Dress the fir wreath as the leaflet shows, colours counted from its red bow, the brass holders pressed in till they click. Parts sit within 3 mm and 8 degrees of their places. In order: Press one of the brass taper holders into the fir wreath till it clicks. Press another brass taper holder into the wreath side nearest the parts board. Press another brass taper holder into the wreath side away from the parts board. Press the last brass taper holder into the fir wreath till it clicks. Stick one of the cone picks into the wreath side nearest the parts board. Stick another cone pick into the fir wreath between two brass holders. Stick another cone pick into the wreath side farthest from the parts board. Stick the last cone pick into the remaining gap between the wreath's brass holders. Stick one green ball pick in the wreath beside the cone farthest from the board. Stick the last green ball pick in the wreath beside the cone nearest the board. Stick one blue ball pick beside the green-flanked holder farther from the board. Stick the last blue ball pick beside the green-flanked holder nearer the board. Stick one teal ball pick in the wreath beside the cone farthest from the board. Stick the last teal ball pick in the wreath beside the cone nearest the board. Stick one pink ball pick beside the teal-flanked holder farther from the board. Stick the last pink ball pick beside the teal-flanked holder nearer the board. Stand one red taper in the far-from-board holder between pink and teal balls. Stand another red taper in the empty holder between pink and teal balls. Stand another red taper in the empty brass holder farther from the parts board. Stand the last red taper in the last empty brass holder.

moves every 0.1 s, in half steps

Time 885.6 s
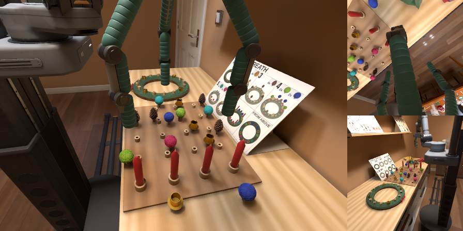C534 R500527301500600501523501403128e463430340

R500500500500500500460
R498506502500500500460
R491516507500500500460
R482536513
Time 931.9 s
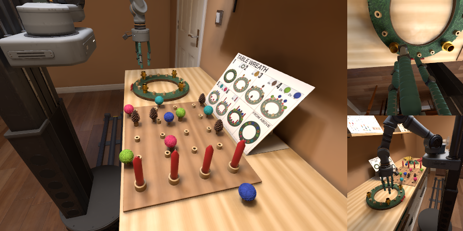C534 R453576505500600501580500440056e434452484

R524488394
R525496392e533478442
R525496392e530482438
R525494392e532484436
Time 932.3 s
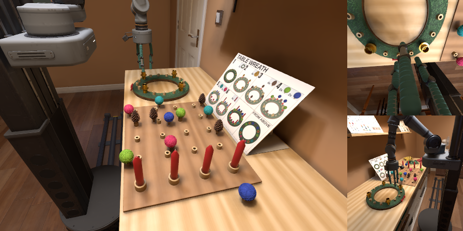C534 R458575485500600501580501440056e441446471

R525494392e536484435
R525496392e541484433
R525496392e537486429
R525496392e526494425
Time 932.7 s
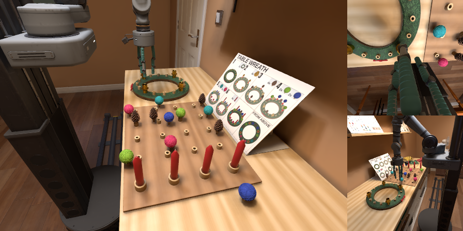C534 R464573459500600501580501440056e449443456

R525496391e516496422
R523496390e512498421
R523496390496500499500e512500421
R527496393
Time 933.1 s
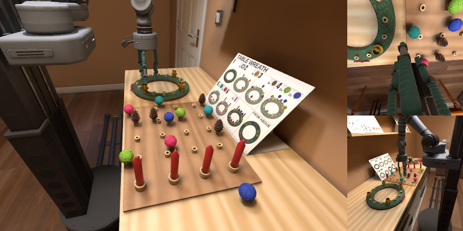C534 R469572436500600501580500440056e453442438

R527496393
R525494391
R523496390
R523506392
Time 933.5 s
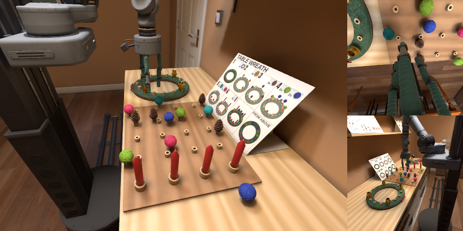C534 R475571414500600501580500440056e458441421

R521520400
R517544428e530540440
R510562461
R502554486
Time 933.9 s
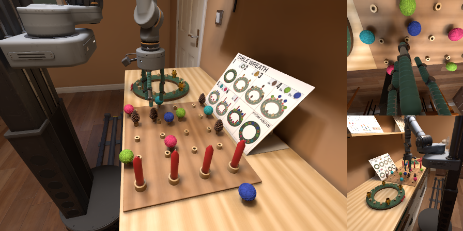C534 R478582400500600501580501440056e465449408

R500534498
R500516502
R500506500
hold
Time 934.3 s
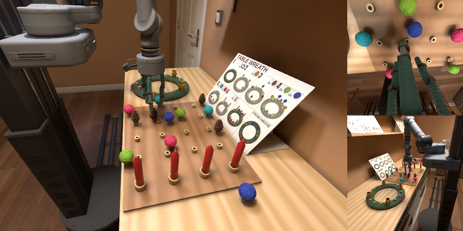C534 R478585400500600500580500440056e468454406

hold
R500512500
R498526500
R500546500
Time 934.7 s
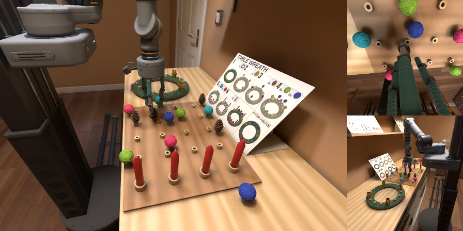C534 R478589400500600500580500440056e469456406

R500558500
R498550502
R500532500
R500516500
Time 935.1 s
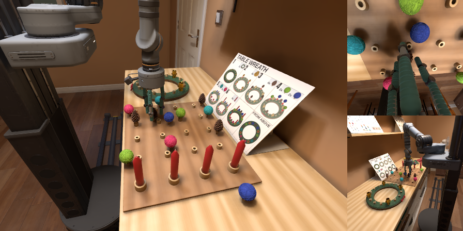C534 R478598400500600500580500440056e473465403

hold
hold
R500498500500500500479
hold
hold
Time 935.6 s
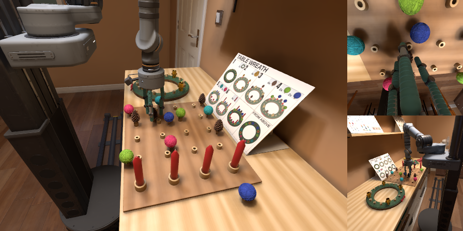C534 R478598400500600500580500440051e473466403

hold
hold
hold
hold
R500500500500500500496
